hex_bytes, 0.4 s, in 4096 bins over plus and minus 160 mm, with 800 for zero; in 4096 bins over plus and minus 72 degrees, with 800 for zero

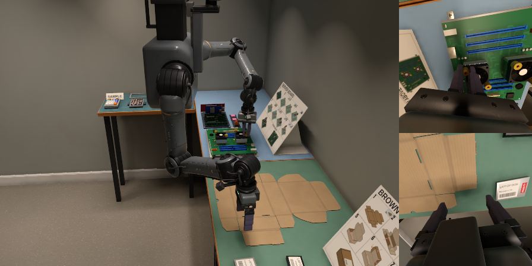R 149 798 930, 0 100 0, 13 0 -99, 94. L 244 813 1623, 0 100 0, -97 0 26, 15. Base. Camera 897, -1 45 90, 100 1 0

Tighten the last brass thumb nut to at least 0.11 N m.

8008008008008008000008028007FF803800CD8BC2800800800
